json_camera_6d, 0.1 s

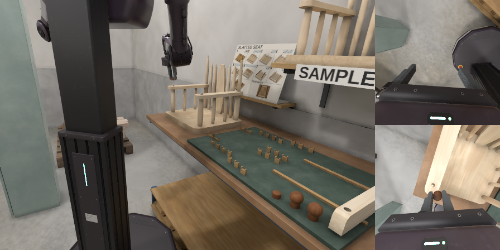R -87 -287 1270, 8 89 46, 82 20 -54, 22. L -516 46 1071, -25 90 35, 84 38 -39, 110. Base. Camera 1162, 3 -95 -32
{"right": {"position": [-0.087, -0.287, 1.270], "rotation": [0.572, -0.418, 0.706, 0.816, 0.202, -0.542], "gripper": 0.022}, "left": {"position": [-0.516, 0.046, 1.071], "rotation": [0.483, -0.198, 0.853, 0.839, 0.385, -0.385], "gripper": 0.110}, "base": [0.000, 0.000, 0.000]}

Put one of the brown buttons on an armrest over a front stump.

{"right": {"position": [-0.088, -0.283, 1.293], "rotation": [0.580, -0.409, 0.705, 0.811, 0.211, -0.545], "gripper": 0.000}, "left": {"position": [-0.516, 0.047, 1.071], "rotation": [0.482, -0.197, 0.853, 0.839, 0.385, -0.385], "gripper": 0.110}, "base": [0.000, 0.000, 0.000]}
